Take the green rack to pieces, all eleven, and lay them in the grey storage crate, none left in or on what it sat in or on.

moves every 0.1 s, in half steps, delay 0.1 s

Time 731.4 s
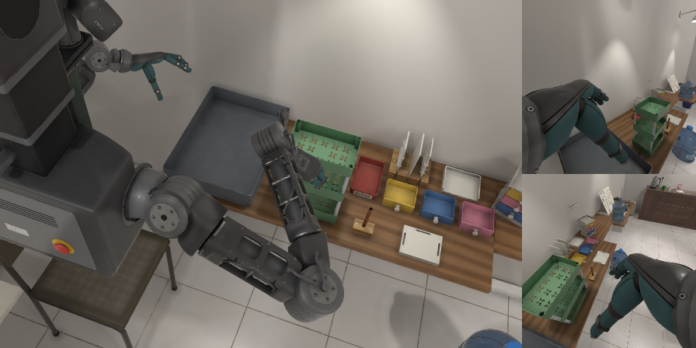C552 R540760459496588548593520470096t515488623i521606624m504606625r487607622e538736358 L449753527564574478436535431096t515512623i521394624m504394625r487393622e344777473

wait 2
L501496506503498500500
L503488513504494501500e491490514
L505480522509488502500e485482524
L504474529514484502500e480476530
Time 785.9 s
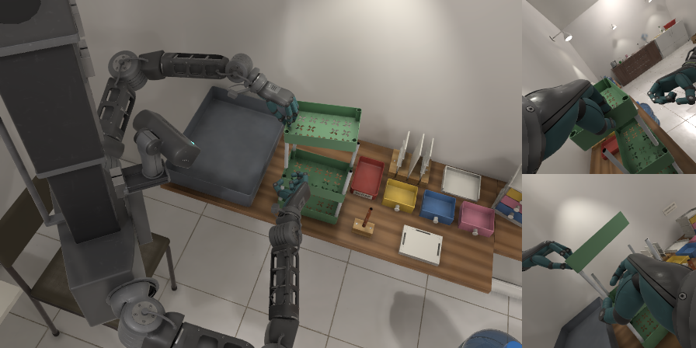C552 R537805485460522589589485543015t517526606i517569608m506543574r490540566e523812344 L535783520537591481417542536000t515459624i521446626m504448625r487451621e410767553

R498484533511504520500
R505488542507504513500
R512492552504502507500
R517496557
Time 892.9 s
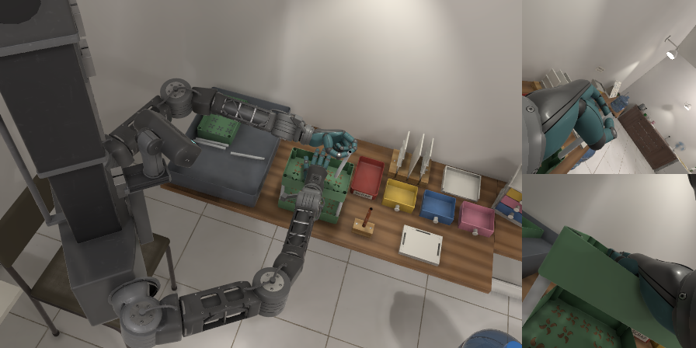C552 R566848516515585551528447580030t555604575i527644596m505653602r483644598e521805389 L581788494557514419419499442000t518464606i519444607m507455563r490457555e447782540

Ri499490510 L426494562527482521500
R487552490 L425500560525482523500
R487546490r499496506 L423498559525484523500e428438509
R487536493i499490509 L425498557525484523500
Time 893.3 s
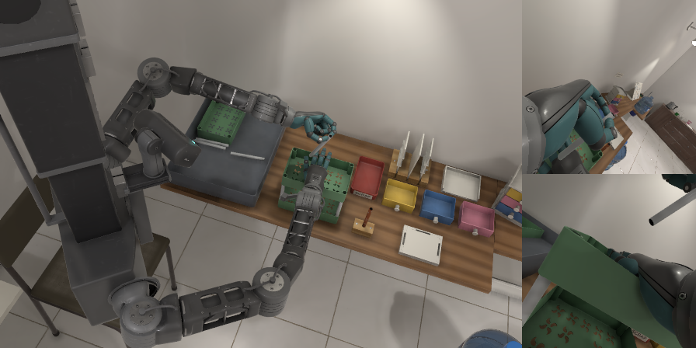C552 R566848516515585551528447580030t555604575i527644597m505653602r483644598e521805389 L566787509564538433428499431000t518464606i519444607m507455563r490457555e431767546

R489514494497498503500 L425500555525482523500e438480514
R492492494494498500500 L422508549527482524500e442498518
R494470497494498500500i500490509r501493507 L420510542527482524500
R497452497494498500500i500493506r502493507 L422512538525482523500
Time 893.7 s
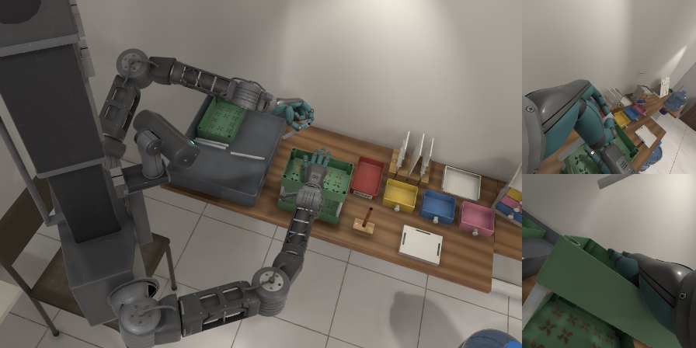C552 R565845516515586549528449581026t555604575i526637603m505653602r481642601e522804389 L550788522563560451438502422000t519464606i519444607m507455563r490457555e417761549

R499444490496498499500i501501499r501502498 L423516536525484523500e450510515
R496452476496498499500i501507494r500505494 L422520535527484521500
R486472443i501508493r500505495e517458438 L419524532527482521500e475508505
R477488416497500500500i500506495r500504495 L418524530525482523500e462514510
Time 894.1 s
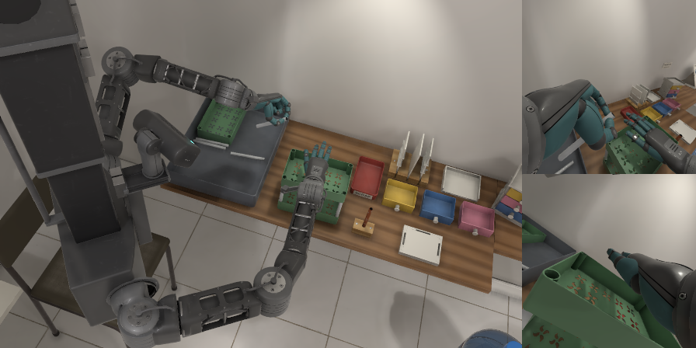C552 R564835512514587547526451583027t555604575i527637602m505653602r482642601e523798386 L532793531557578473447509415000t519464606i519444607m507455563r490457555e406763552

R473496401i500504496 L422530529524482521500e465524512
R467500398i500503497 L426540531524484521500
R465498396501500501500r500499500 L433552532522484520500
R467500398r500499500 L438564533522484517500e480538511
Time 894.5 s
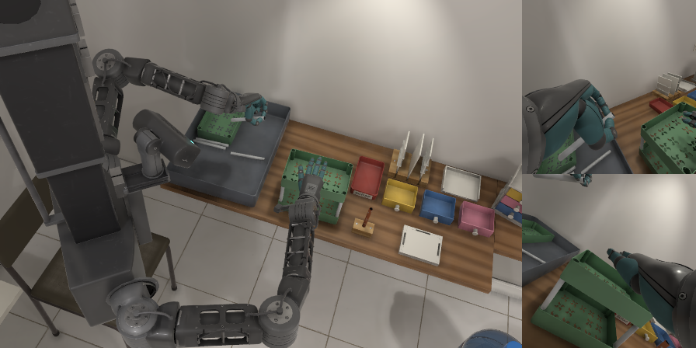C552 R558833491515587546526451583029t555604575i527643597m505653602r483642601e526792365 L514800538546589494456517412000t519464606i519444607m507455563r490457555e397767554

R468504402r500503496 L445576532522486517500e484544513
R471514411 L449586534520488517500e489548511
R477534428 L450588532518486516500e489546511
R482556448500500503500 L450590532518486516500e490546510
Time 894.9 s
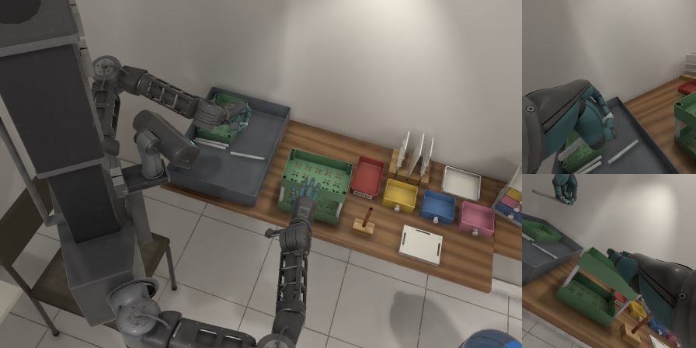C552 R551836469515587547526451583030t555604575i527644597m505653602r483642602e523796339 L500820547533593514464526411000t519464606i519444607m507455563r490457555e392779557

R489578469 L449590534518488516500e489540506
R493594484 L449592534518488516500e490538504
R496602493 L450590535518486516500e496538504
R499598501 L452590534518486516500e503538503
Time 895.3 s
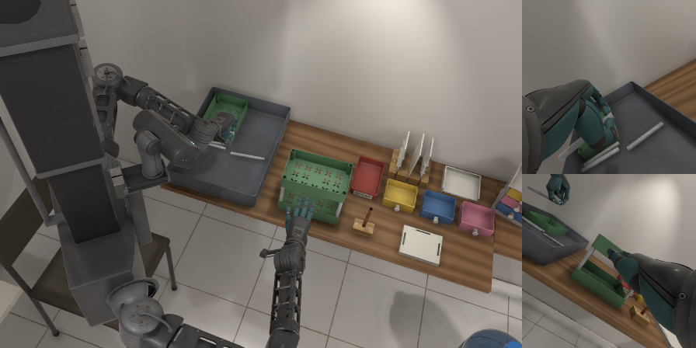C552 R549852464515587546527451583030t555604575i527644597m505653602r483642602e521805335 L490837554522594528468534411000t519464606i519444607m507455563r490457555e390785558

R506582517 L454590531517488514500e503534503
R510564538 L459588527515490513500e508534503
R519538565 L473584518510492510500
R528518585 L487580510506496506500
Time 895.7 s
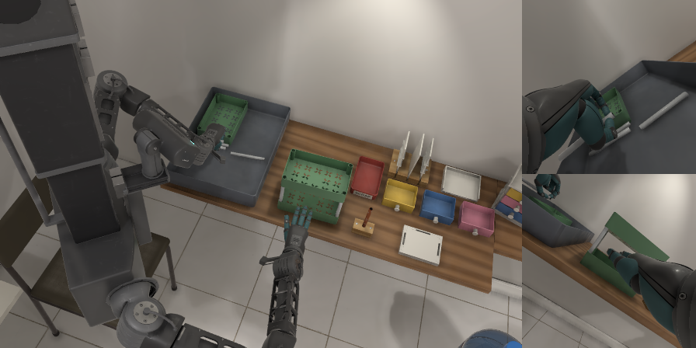C552 R551869469514588546527452584030t555604575i527644597m505653602r483642602e520817341 L480856560509591540472541413000t519464606i519444607m507455563r490457555e391793559

R532506595 L496572504
R533502599 L499562501e514524500
R530502602 L499546499e510516501
R530504602499500499500 L500528500t501489494i502511493
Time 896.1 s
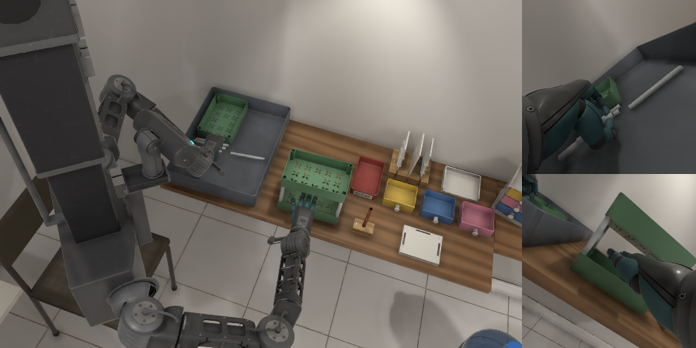C552 R558871490514588546527452583030t555604575i527644597m505653602r483642602e524816362 L479871561507591542472542414000t519464606i519444607m507455563r490457555e396798559

R530504596 L501512501t500496498i500504498
R532504589 Lt500501500i500499500
R528508568 Lt500503501i500497500
R519514545e463488585 L499496499t500505501i500495500
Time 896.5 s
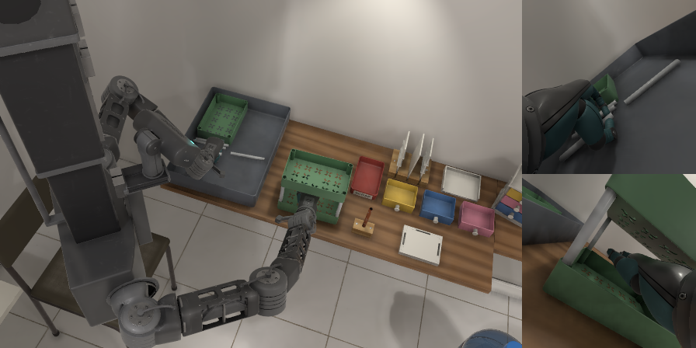C552 R564872511514588546527452584030t555604575i527644597m505653602r483642602e521805391 L479873561508590542472542414002t519466607i519443608m507455563r490457555e397799559

R508528520e477524539 L499488499t499506500i499492500m500501505r500502504
R503538503500500500500e487538513 L500478497m500502507r500501505
R500540497r499503496 L500456497m500502508r500501505
R499538499 L500432500m500500506r500501506
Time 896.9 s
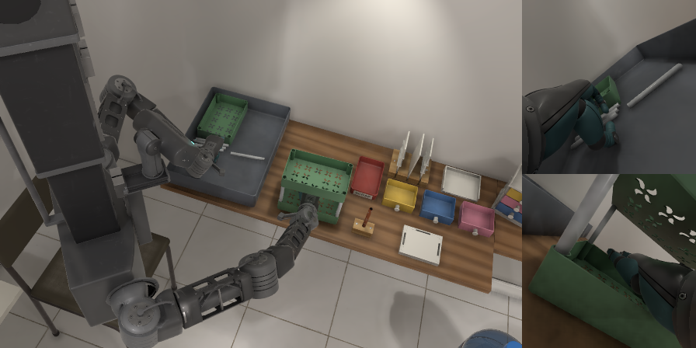C552 R565878515513588546527452584030t555604575i527644597m505653602r483642601e515807403 L479870561507591542472542414010t518471607i518435607m507457568r490458559e396798559

R499534499r499502497 L500416503m500499504r500501505
R494532497r500497503 L499412501r500501504
R493528493r500496504 L499428499m500500502
R492526491496500504500i500498503r499496504 L499452499
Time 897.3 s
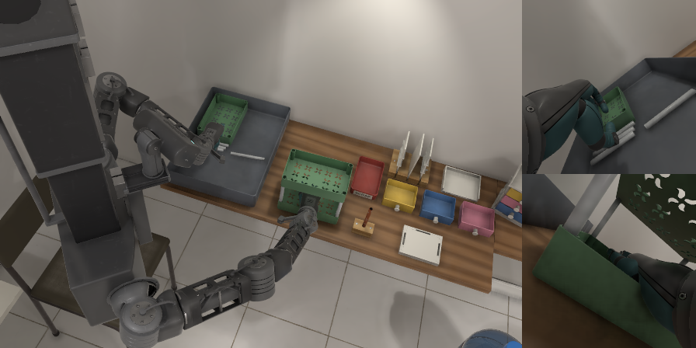C552 R566881515515586548526449582030t555604575i527645595m505653602r483648594e514812403 L479852561508591542472542414011t518472607i518434608m507456573r490459565e389795559

Ri500497503r499495505 L499474499
Ri499497504r499495505 L496492499r500500501
Rr499494505
Ri499497504
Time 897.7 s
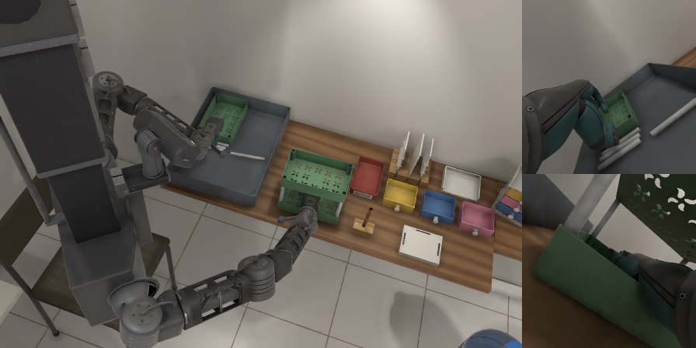C552 R566881515515586548525449582030t555604575i527645594m505653602r483648594e514813403 L479847561508591542472542414011t518472607i518434608m507457574r490459566e387794558

hold
Rm499499502r499496502
Ri500494507 L499500499
Rm500499502 L500498500
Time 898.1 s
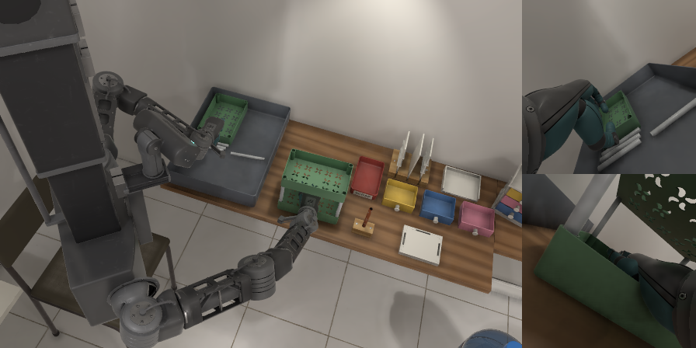C552 R566882515514587547526450583032t555604575i526647593m504654601r482643597e514812403 L479847561508590542472542414011t518472607i518434608m507457574r490459566e387794558

Ri500493508r499499501 L500496500
Ri500492509r499499502
Rm500498502r499500501
Ri500492509r499499503
Ri500492509m500498502
